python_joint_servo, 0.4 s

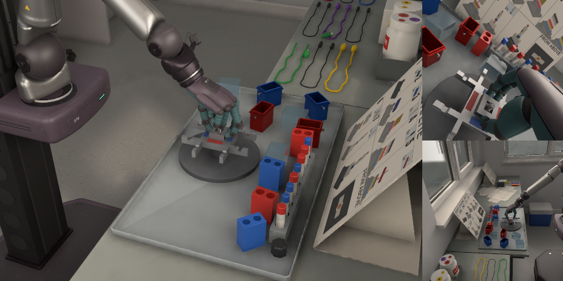R joints 16 15 12 117 6 12 -12, 525 -10 84, 0 1 -100, 100 3 0, 31, tips 15 24 124, 24 70 126, 6 70 125, -10 42 56, -22 42 51. Torso joints 548. Base. Camera 882 -968 778, -30 76 -58, 93 36 -1
arm.servo_j([0.274, 0.259, 0.210, 2.039, 0.113, 0.204, -0.216])
arm.gripper.move(0.031)
arm.move_thumb(0.015, 0.024, 0.124)
arm.move_index(0.024, 0.070, 0.126)
arm.move_middle(0.006, 0.070, 0.125)
arm.move_ring(-0.010, 0.042, 0.056)
arm.move_little(-0.022, 0.042, 0.051)
torso.move(0.548)
base.move(0.000, 0.000, 0.000)

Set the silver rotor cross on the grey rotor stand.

arm.servo_j([0.273, 0.268, 0.209, 2.039, 0.112, 0.195, -0.216])
arm.gripper.move(0.018)
arm.move_thumb(0.015, 0.023, 0.124)
arm.move_index(0.024, 0.071, 0.126)
arm.move_ring(-0.010, 0.041, 0.056)
